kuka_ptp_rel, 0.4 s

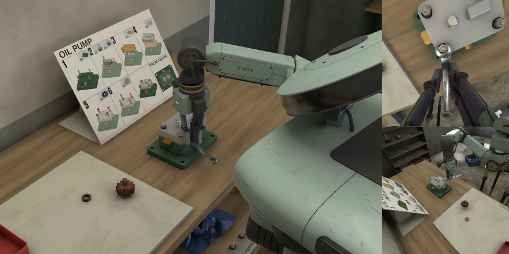R joints 77 113 -66 115 -59 101 57, 596 -82 110, 0 0 -100, -20 -98 1, 14. Torso joints 582. Base. Camera -154 598 848, 61 -55 -57, -67 -75 1

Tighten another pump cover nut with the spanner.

PTP_REL {A1 -1.60, A2 1.22, A3 -0.66, A4 -0.28, A5 0.67, A6 -1.16, A7 18.30}
GRIP(0.0)
SET_torso({t1 -0.9})
